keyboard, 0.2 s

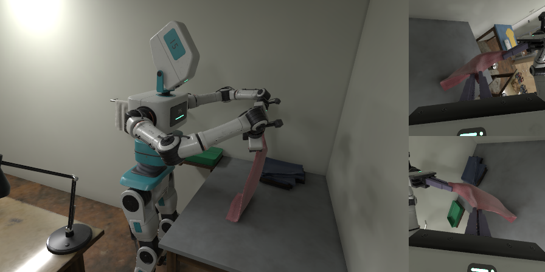R 233 381 986, 18 68 71, 4 71 -70, 3. L 300 383 1178, -16 67 -73, -47 -70 -54, 12. Base. Camera 751, 2 32 95, 100 -6 0

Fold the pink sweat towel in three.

R> d10 f10 s3 l1 x3 L> d10 f10 s4 l1 x6
